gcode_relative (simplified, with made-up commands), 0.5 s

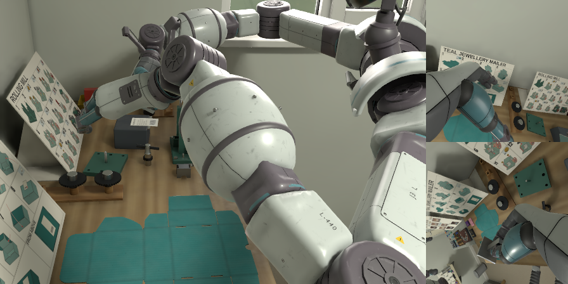R 695 -67 263, -56 83 2, 38 27 -88, 0, tips 22 47 153, 25 75 155, 7 53 147. L 636 265 362, 31 -67 -67, -83 -54 16, 119, tips 21 14 152, 33 -129 154, 9 -130 154. Base. Camera 295 1070 758, 16 -87 -47, -98 -21 5

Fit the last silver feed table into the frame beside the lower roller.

T1 M100 (thumb) -1.3 -0.2 0.6
T2 G91 G1 X13.1 Y-60.1 Z8.1 A-1.7 B-0.6 C-2.7 S119.0
